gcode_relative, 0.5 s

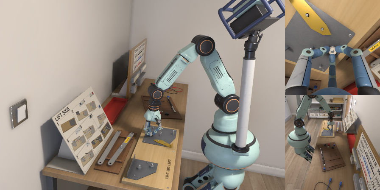R 379 151 50, 0 0 -100, 100 -1 0, 16, tips 0 -16 145, 14 8 145, -13 7 145. Base. Camera 247 1396 784, 15 -91 -38, -98 -20 9

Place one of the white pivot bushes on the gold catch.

G91 G1 X-0.2 Y0.3 Z-12.0 A0.0 B0.0 C0.0 S0.7
